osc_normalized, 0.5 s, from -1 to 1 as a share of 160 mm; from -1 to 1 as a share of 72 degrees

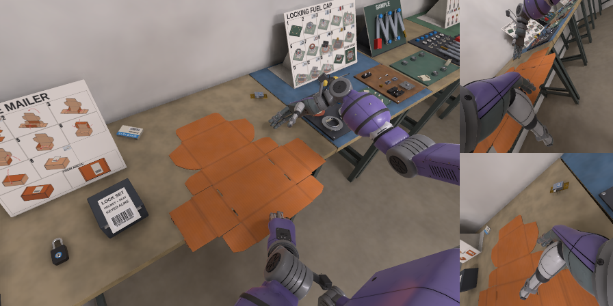R 597 -194 916, -8 93 -35, 80 -15 -58, 96, tips 15 -12 123, 21 106 124, 4 107 125, -13 107 122. L 295 68 844, 11 -9 -99, -71 69 -14, 96, tips 15 12 123, 21 -105 124, 4 -106 126, -13 -107 122. Base. Camera 183 341 1520, 51 -39 -77, -57 -82 3

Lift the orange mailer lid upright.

[0.062, -0.004, 0.024, 0.108, 0.071, -0.068, -1.00, 0.000, 0.000, 0.000, 0.000, 0.000, 0.000, 0.000, 0.000, 0.000, 0.000, 0.000, 0.000, -0.002, 0.004, 0.000, 0.000, 0.000, 0.000, -1.00, 0.000, 0.000, 0.000, 0.000, 0.000, 0.000, 0.000, 0.000, 0.000, 0.000, 0.000, 0.000, 0.000, 0.000, 0.000]
